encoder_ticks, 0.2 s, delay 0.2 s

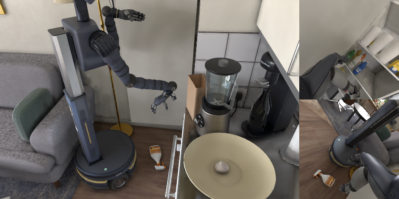R joints 24 -8 32 58 164 108 -4, 422 -268 677, 10 5 -99, -93 35 -8, 82, tips 14 -2 124, 21 95 125, 4 95 125, -12 96 122, -27 96 107. L joints 44 0 -19 146 -154 104 -84, 438 -2 1309, 24 -93 -27, -97 -26 1, 96, tips 15 12 123, 21 -106 124, 4 -106 125, -13 -107 122, -28 -104 102. Torso joints 773. Camera -331 -1328 1728, 43 69 -59, 83 -56 -5
2317,1962,2411,2710,3915,3275,2000,82,14,-2,124,21,95,125,4,95,125,-12,96,122,-27,96,107,2549,2050,1830,3711,295,3236,1095,96,15,12,123,21,-106,124,4,-106,125,-13,-107,122,-28,-104,102,773

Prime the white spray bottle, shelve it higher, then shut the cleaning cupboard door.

2311,1935,2483,2739,3914,3290,1964,81,15,-2,124,21,95,125,4,95,125,-12,96,122,-27,96,107,2550,2049,1831,3710,296,3237,1095,96,15,12,123,21,-106,124,4,-106,125,-13,-107,122,-28,-104,102,772
